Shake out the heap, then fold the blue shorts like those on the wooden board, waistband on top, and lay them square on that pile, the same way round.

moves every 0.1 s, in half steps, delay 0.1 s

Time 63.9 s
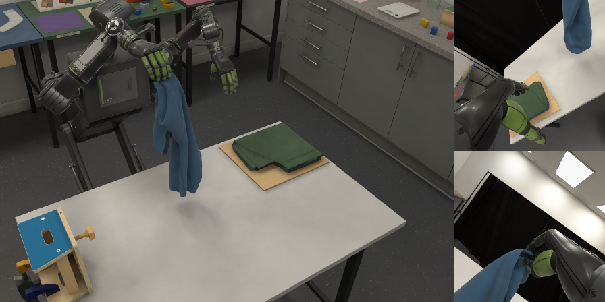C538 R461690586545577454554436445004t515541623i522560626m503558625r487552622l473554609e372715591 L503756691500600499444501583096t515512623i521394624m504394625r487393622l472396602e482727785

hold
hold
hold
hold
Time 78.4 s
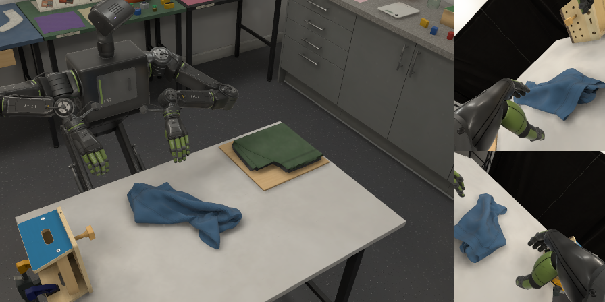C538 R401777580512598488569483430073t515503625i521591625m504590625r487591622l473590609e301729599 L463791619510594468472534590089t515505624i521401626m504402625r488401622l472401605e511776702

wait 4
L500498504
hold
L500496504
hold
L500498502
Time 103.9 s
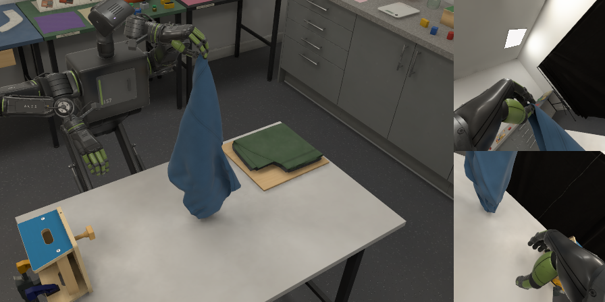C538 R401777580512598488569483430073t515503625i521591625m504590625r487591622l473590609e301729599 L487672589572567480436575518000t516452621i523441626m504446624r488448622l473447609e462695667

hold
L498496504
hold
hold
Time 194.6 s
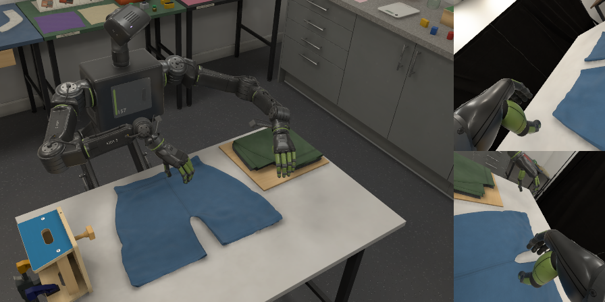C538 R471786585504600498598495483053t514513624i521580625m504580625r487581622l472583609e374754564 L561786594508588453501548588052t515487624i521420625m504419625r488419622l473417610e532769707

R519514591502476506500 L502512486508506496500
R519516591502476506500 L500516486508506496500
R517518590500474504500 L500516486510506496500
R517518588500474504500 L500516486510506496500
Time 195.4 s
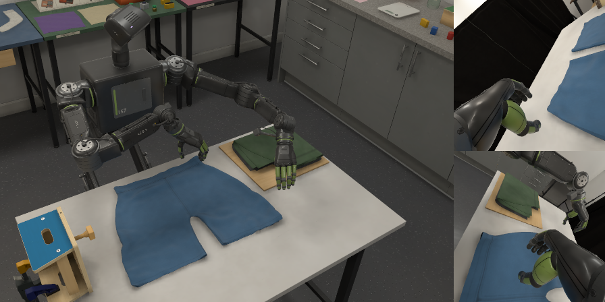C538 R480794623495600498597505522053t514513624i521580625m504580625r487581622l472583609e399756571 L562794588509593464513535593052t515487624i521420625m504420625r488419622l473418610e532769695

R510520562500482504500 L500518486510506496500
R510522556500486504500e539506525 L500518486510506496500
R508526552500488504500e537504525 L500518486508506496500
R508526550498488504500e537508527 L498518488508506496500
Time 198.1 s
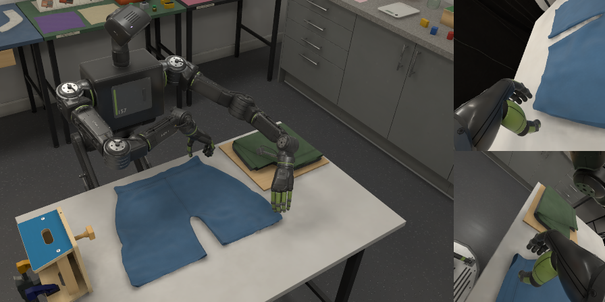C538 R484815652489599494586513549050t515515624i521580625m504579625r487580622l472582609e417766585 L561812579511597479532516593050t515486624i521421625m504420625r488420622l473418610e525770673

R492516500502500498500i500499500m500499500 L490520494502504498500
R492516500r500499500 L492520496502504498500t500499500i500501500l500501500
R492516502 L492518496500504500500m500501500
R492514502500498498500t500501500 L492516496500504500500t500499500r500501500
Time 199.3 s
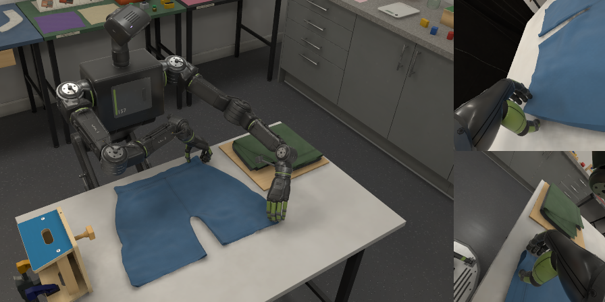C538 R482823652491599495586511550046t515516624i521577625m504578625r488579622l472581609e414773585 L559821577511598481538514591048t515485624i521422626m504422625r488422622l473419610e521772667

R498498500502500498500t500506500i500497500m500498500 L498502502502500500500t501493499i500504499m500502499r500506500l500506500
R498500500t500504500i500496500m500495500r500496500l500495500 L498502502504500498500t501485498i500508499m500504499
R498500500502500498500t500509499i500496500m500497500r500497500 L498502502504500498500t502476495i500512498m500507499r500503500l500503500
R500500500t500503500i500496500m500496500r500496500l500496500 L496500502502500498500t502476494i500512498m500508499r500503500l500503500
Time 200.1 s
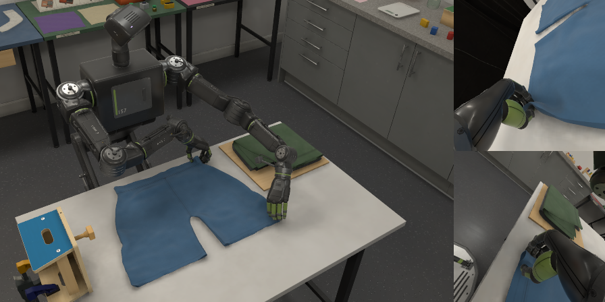C538 R482823653493600496586507550025t516530623i521568625m504571625r488568622l472571609e413774585 L559822578513598485539509592003t517455618i521440623m504435623r488433622l473431610e521771666

R500498500502500496500t502520493i500488497m500492498l500497500 L498498504504500498500t499502501i500502500r500505500l500505500
R500500500t502525491i499486496m500491498r500497500l500497500 L498498506504500498500t500500501i500503500m500503501r500504500l500504500
R500500502i499489497m500492499r500496500l500496500 L498498506t500499501r500503500
R502498504i500491497m501494499r500496500l500496500 L498498506t500496499i500505499m500503500r500503500l500502500
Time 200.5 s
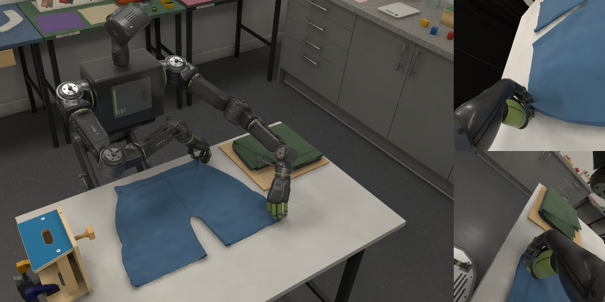C538 R483824653495600498586505550001t516546619i521560623m504563623r488565622l472567609e413775585 L559822578514598488539506592002t517457620i521442623m504439624r488439622l472438610e521770665

R504498504t502512495i500489497m501495499r500496500l500496500 L498500506t501490497i499508498m500505499r500503500l500503500
R504498504t502513495i500488497m500495499r500496500l500496500 L498500506t501488495i499510497m500505498
R502498504t501513494m500495499 L498500506t502484493i499512496m500506498r500502500l500503499
R502498504t501515493i499486495m500494498r500497500l500497500 L500500506t502483492i500513495m500506498r500502500
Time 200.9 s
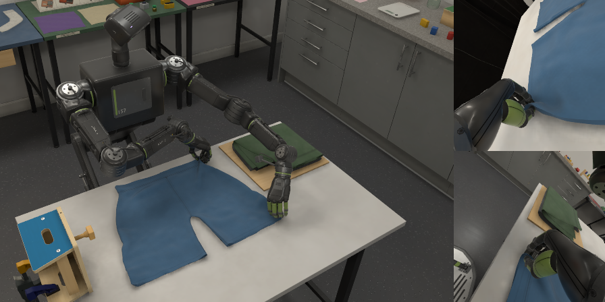C538 R484824653495600497586505550000t517546620i521560624m504560624r488559622l472561609e414775585 L560822579514598488539506592000t516456621i520442624m504442624r488443622l472441610e522770666

R502498504t502516493m500494498r500497500l500497500 Lt502482492i500514495r500502500l500502500
R502498504i499485495m500494498 L500500506t502482491m501506498r500502500
R502498502t502516492r500498500 Lt502481491i499515495m501506498r500502500l500502500
R502498502t502517492i499484494m501493498r500498500l500498500 L498502506i499516494m501507498
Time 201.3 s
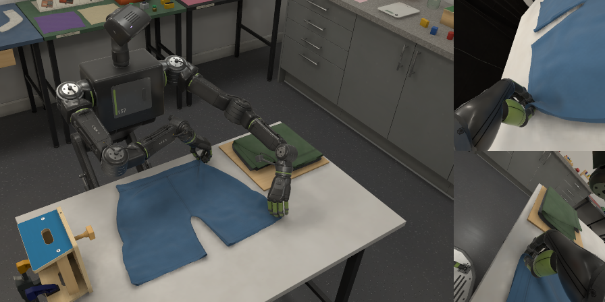C538 R485824654495600497586505551000t517546620i521560625m504559624r488556622l472558609e414775586 L560822580514598488539506592000t517456621i521441625m504443624r488445622l472443609e522770667

Ri499484494 L498502506r500502500
Rt502518491 Lt501480490i499517494m500507497l500501500
Ri500483494m500493497r500499500l500499500
Lt501479490m500507497l500501500
Rt502519491r500499500l500499500 Li498517493m500507497r500501500l500501500
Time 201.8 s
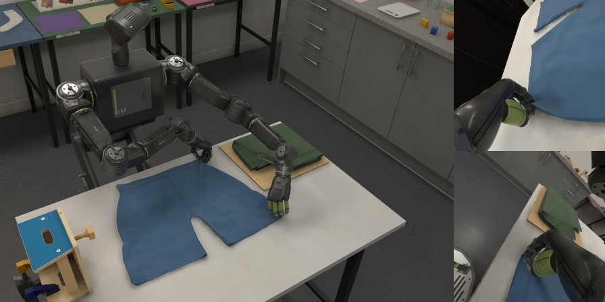C538 R485824654495600497586505551000t517546621i521559625m504557625r488555622l472556609e415775586 L560822580514598488539506592000t517456621i522442625m504444624r488447622l472445609e522771668

Ri499483493m500493497r500498500 Ll500501500
Rl500499500 Lt501478489i498518493r500501500l500501500
Rt502520490i498482493m500492497 Lm501507497
Lr500501500
Rl500499500 Ll501501500
Ri500481493
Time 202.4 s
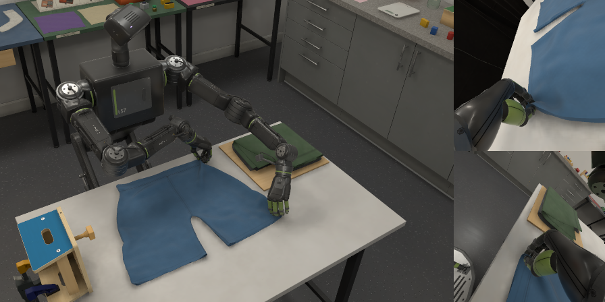C538 R485824654495600498586505551000t516546621i520560626m503556625r488553622l472554609e415775586 L560822580514598488539506592000t517456622i521442626m504445625r488449622l472447609e522771668

Rm501493497r500499500 L498502502
R498492500502500498500 L496494500
R496486500504500496500t502521490 L494484500e504490508
R494484498504500494500 L492476498500500498500m500507497e508486508
R492484500502500494500l500499500 L488470496
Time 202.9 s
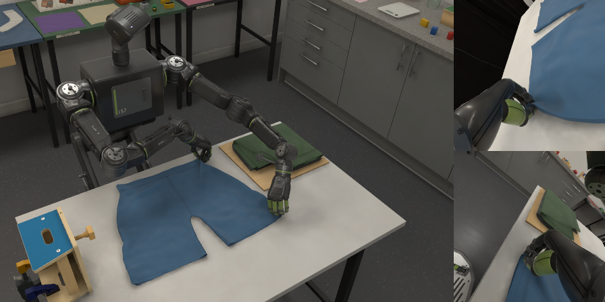C538 R485822654497600499586503551000t517546621i521559626m504556625r487552622l472554609e414775586 L560820580514598488539505592000t517456622i521442626m504445624r488449622l473447609e523770668

R492484500502500494500i498481492m501492496r500499499 L488470494t502477489
R494484498502500494500i498480492 L488470494
R494484498504502496500t502521489 L488470494500500498500i498519492m501506497r500501500
R494482498504502496500 L486468494l500501500
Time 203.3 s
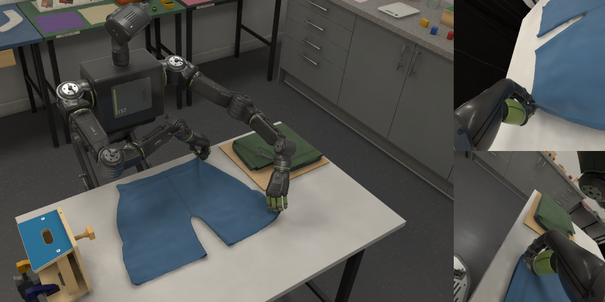C538 R484819654501600501586498551000t516546621i519560626m505556625r487551621l472553609e412775584 L558814579515598488539505592000t517456622i521442626m504447624r488449622l473447609e524768670

R492482498502500494500 L486466492m501506497
R492482496502500494500 L486466492498500498500
R494482496504500494500 L482462491
R494480498 L482460491
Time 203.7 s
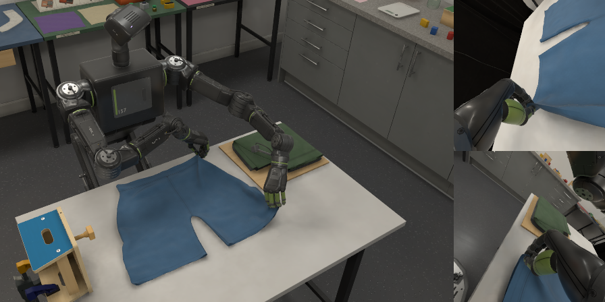C538 R483815653505600503586494550000t516546621i519560626m505556625r487552621l472553609e409775582 L555808577516598487539505592000t517455622i518441626m504447624r488450622l473448609e525765670

R492480498502500496500 L480460489
R492480498504500494500 L478460489500500498500
R492480496504500494500 L478458487
R492480496504500494500 L478458487498498498500
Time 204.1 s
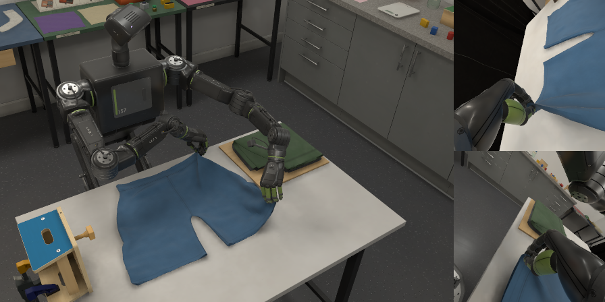C538 R482812653509599506586489550000t516546621i519560626m505556625r487552621l472553609e407774580 L551799574517598487539505592000t517455622i518441626m504447624r488450622l473448609e526762670

R492480496502500494500 L476458487
R490482498502500496500 L476462487500500498500
R490482498504500496500 L474464485
R492482496504500494500 L476466485
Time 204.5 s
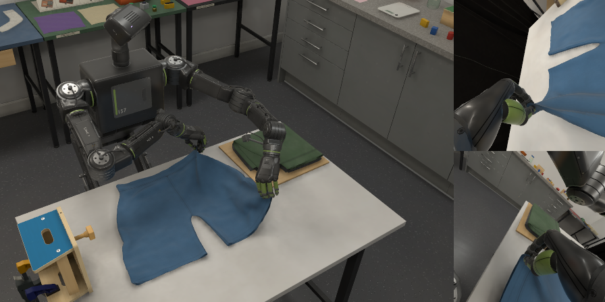C538 R481808652513599508586485550000t516546621i519560626m505556625r487551621l472553609e405774579 L546791571518597487539505592000t517455622i518441626m504447624r488450622l473448609e525759669

R492484496504500494500 L476468485498500498500
R490484496502500494500 L474470487e498484492
R490484496502500494500 L474470487e496482488
R490484496504500494500 L474470485500500498500e491486484
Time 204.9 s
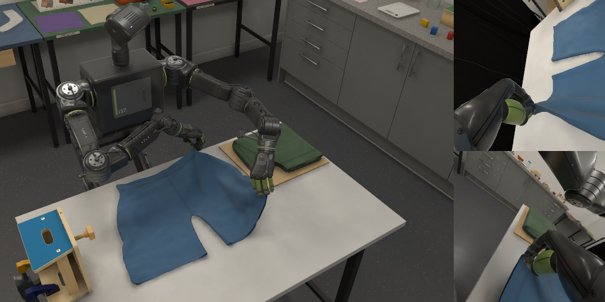C538 R480804651517598510585480549000t516546621i519560626m505556625r487551621l472553609e402774577 L541785568519597486539505592000t517455622i518441626m504447624r488450622l473448609e525756666

R488486494504500496500 L471472483e490488484
R488486494502500496500 L471474483e490488484
R488486496502500494500 L472474485498500498500e494486486
R488486496504500494500 L470474485
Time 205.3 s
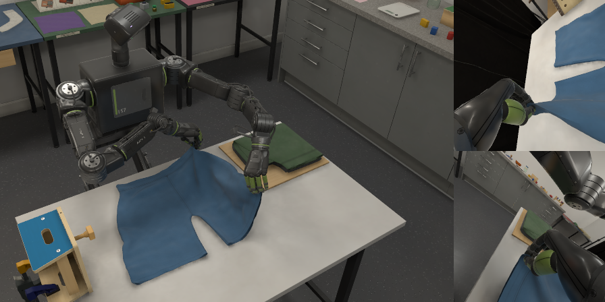C538 R478802650521597512584476549000t516546621i519560626m505556625r487551621l472553609e398774575 L536779564520597486539505592000t517455622i518441626m504447624r488450622l473448609e523753663

R488486494504500494500 L467474483
R488488494502500496500 L467478481500500498500
R488488494502500496500 L469480481
R488488494504500494500 L471482483500500498500
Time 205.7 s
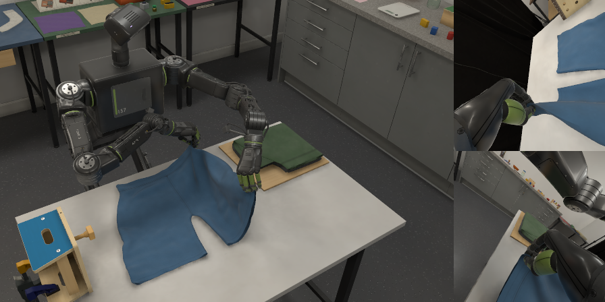C538 R476799649525596515583471548000t517547621i519560626m505556625r487551621l472553609e394775574 L529774560521597485539505592000t517455622i518441626m504447624r488450622l473448609e521750660

L482488493
R496496500
hold
hold
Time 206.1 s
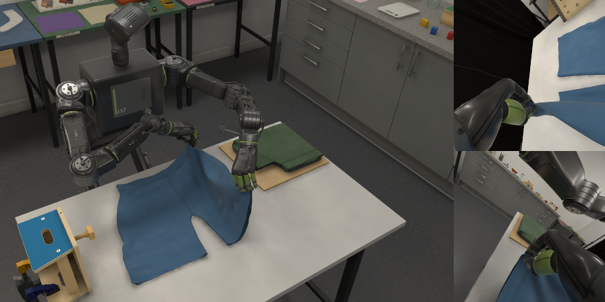C538 R475798648527595516582469548000t517547621i519560626m505556625r487551621l472553609e392775573 L527773558522597486539505592000t517455622i518441626m504447624r488450622l473448609e520749658

hold
hold
hold
hold
hold
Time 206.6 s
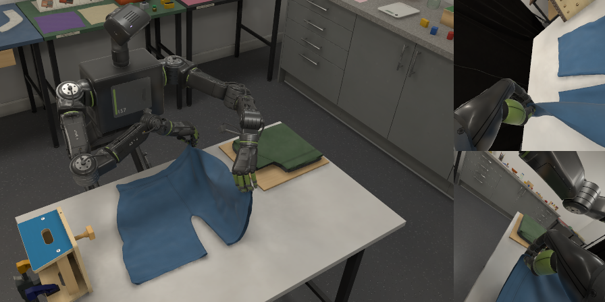C538 R475798648527595516582469548000t517547621i519560626m505556625r487551621l472553609e392775573 L527773558522597485539505592000t517455622i518441626m504447624r488450622l473448609e520749658

hold
B500499500
B500492500
B500481500
B500468500
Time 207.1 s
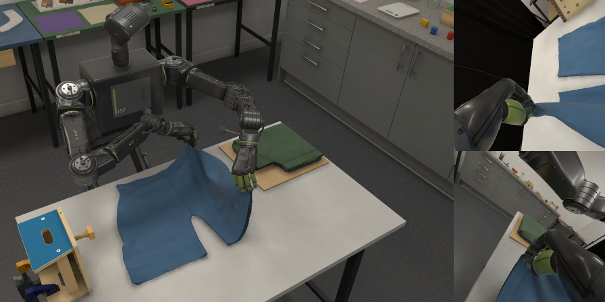C538 R474798647526595516582469548000t517547621i519560626m505556625r487551621l472553609e391775572 L526773558521597485539506592000t517455622i518441626m504447624r488450622l473448609e519749657

L488494494500500498500 B500457500
B500448501
R496498500 B500442501
B500439501
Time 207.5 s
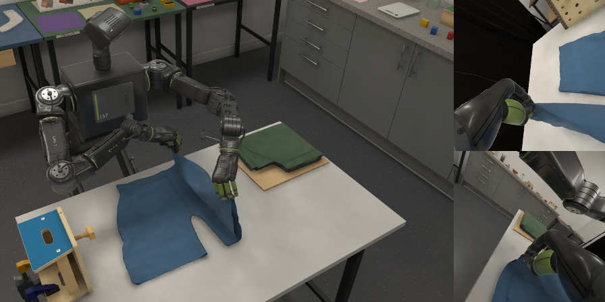C538 R456798635527595516582469548000t517547621i519560626m505556625r487551621l472553609e375775562 L508773546522596485539505592000t517455622i518441626m504447624r488450622l473448609e504749647

B500439500
L500498502 B500441500
B500446500
B500454501
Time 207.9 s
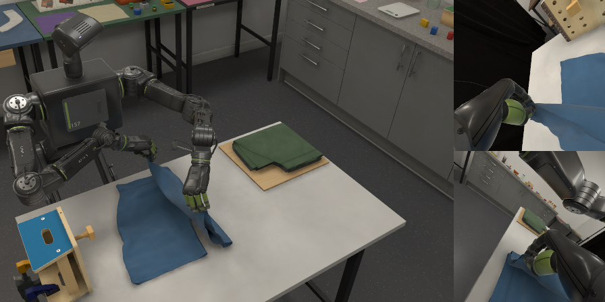C538 R435798620527595516582469548000t517547621i519560626m505556625r487551621l472553609e354775547 L486773531522596485538505592000t517455622i518441626m504447624r488450622l473448609e482749632

B500464501
B500476500
B500489500
hold
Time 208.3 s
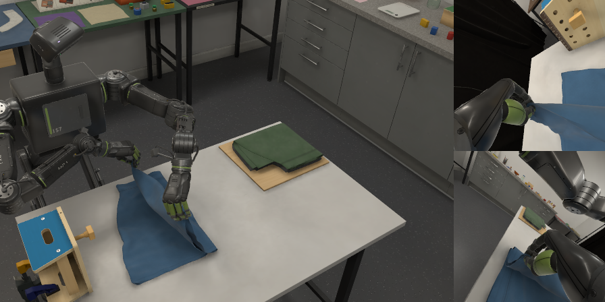C538 R423798612527595516582468548000t517547621i519560626m505556625r487551621l472553609e341775538 L474773522522596486538505592000t517455622i518441626m504447624r488450622l473448609e469749623

hold
hold
hold
hold
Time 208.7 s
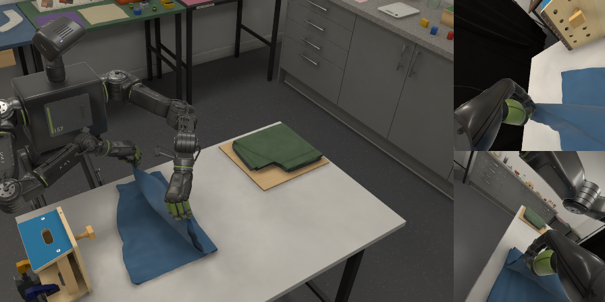C538 R424798613526595516582469548000t517547621i519560626m505556625r487551621l472553609e341775537 L476773524522596485538505592000t517455622i518441626m504447624r488450622l473448609e468749623

hold
hold
hold
hold
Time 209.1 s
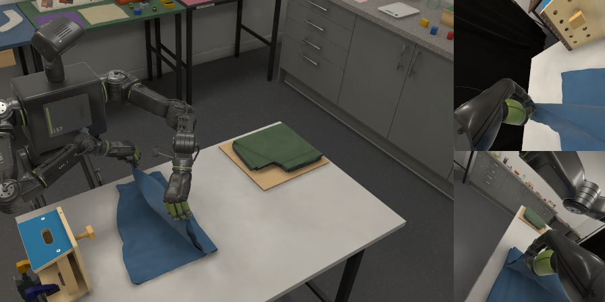C538 R423798613527595516582469548000t517547621i519560626m505556625r487551621l472553609e340775537 L475773523522596485538505592000t517455622i518441626m504447624r488450622l473448609e468749623

hold
R492502498502500496500 L484506493500502498500
R488508496504498492500 L472514485
R488510492506498490500 L465518481502502496500
R488510492506500490500 L467518481502502496500
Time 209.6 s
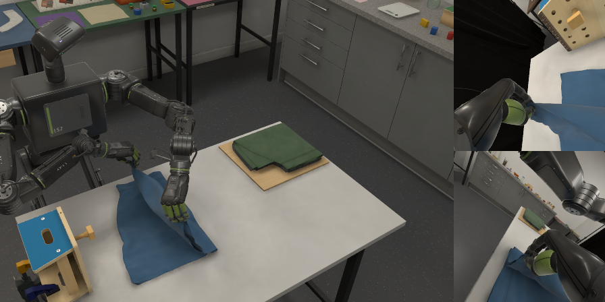C538 R422799612529594518581466548000t517547621i519560626m505556625r487551621l472553609e338777537 L473775521523596485539505592000t517455622i518441626m504447624r488450622l473448609e467750622

R488510494506500492500 L469520481
R490510496504498492500 L469520483500502498500
R490510496504498490500 L472520485500504496500
R490510496506498490500 L472520485502504496500
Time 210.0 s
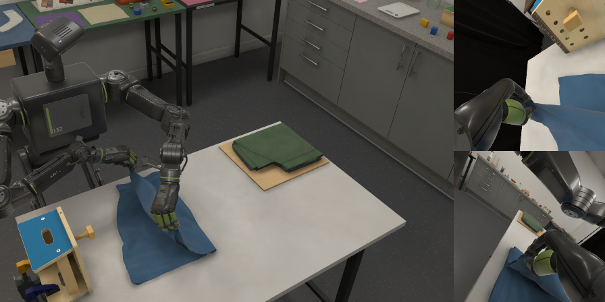C538 R421801611534591522578459547000t517547621i519560626m505556625r487551621l472553609e331781537 L467779518524596486540503591000t518455622i518441626m504447624r488450622l473448609e464752618

R490510496506498490500 L472520485
R490512494506500492500 L472522485500502496500
R490512496506500492500 L474524485500502496500
R490512496504498492500 L474522485500502498500
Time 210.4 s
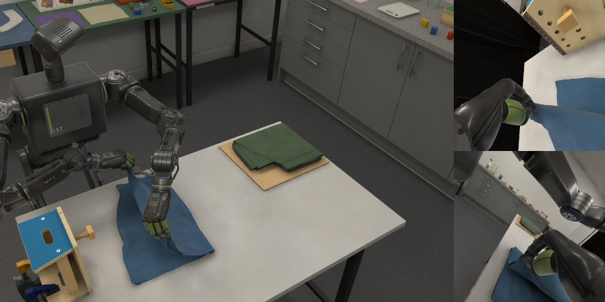C538 R419804610541587526574451546000t517547621i519560626m505556625r487551621l472553609e324785537 L461785513527595486543501590000t518455622i518441626m504447624r488450622l473448609e461754614

R490512496504498492500 L474524487502502498500
R492512496504498492500 L474526487502502496500
R492512496504498492500 L474528487
R492514496506500494500 L476530487500502498500
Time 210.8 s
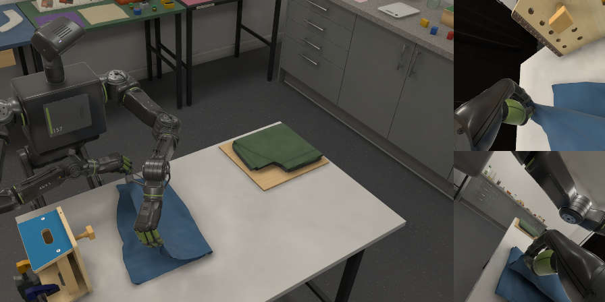C538 R417807609546583530570445545000t517547621i519560626m505556625r487551621l472553609e318787538 L455791510529595487544499590000t518455622i518441626m504447624r488450622l473448609e457756611

R492514498506500494500 L474532487500502498500
R492514498504498492500 L474532487500502498500
R492514498504498492500 L476532489502502498500
R492514498504498494500 L478530489502502496500e477504483
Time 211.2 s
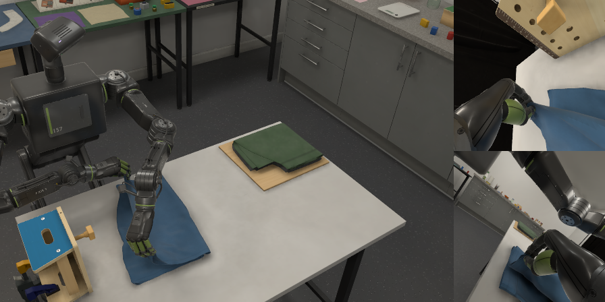C538 R416810608551580533567439544000t517547621i519560626m505556625r487551621l472553609e313788538 L450799506530595487545498589000t518455622i518441626m504447624r488450622l473448609e453759608

R494514498504498494500 L480530491
R494512498504498492500 L482528491500500498500
R494512500506498494500 L484526493500502498500
R494512500504500494500 L484524495500502498500
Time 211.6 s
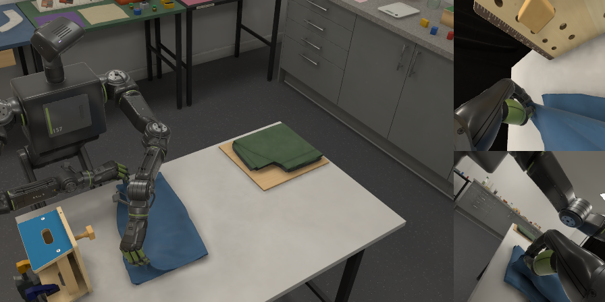C538 R414813607554576537563435543000t517547621i519560626m505556625r487551621l472553609e311787537 L445806504532594488546496589000t518455622i518441626m504447624r488450622l473448609e448761605

R496510500504500494500 L488522496
R496510500 L490518496
R496508500 L492516496
R496508502502500498500 L492516496
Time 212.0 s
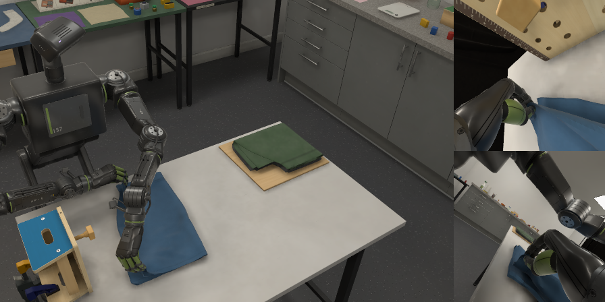C538 R414816607557572539560431541000t517547621i519560626m505556625r487551621l472553609e310786537 L443811502532594488546495589000t518455622i518441626m504447624r488450622l473448609e445763603

R498508502502500496500 L494514498
R498508502 L496512500
R498504502 L498506500
hold
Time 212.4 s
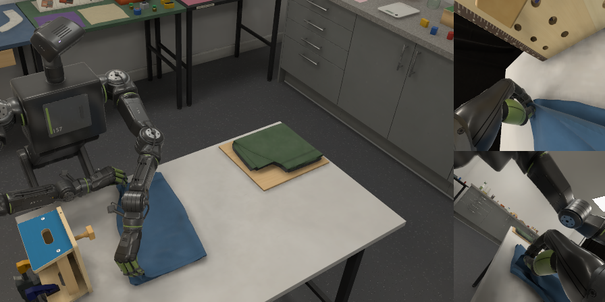C538 R413818607558571540559430540000t517547621i519560626m505556625r487551621l472553609e309786537 L441815501532594488546495588000t518455622i518441626m504447624r488450622l473448609e443765602

hold
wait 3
R502498504 L502498504
hold
hold
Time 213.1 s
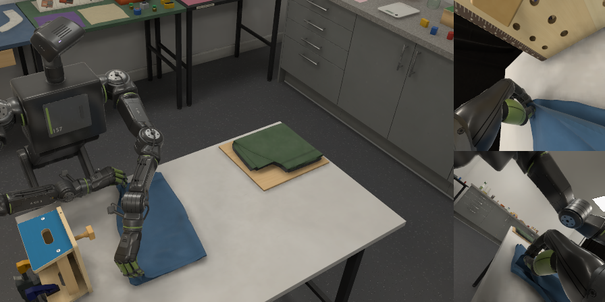C538 R413818607558571540559430540000t517547621i519560626m505556625r487551621l472553609e309786537 L441816501532594488546495588000t518455622i518441626m504447624r488450622l473448609e443765602

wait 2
R500500502
R494500498 L498500502
R488500494502500498500 L496502500502502498500
R486502494 L496504500
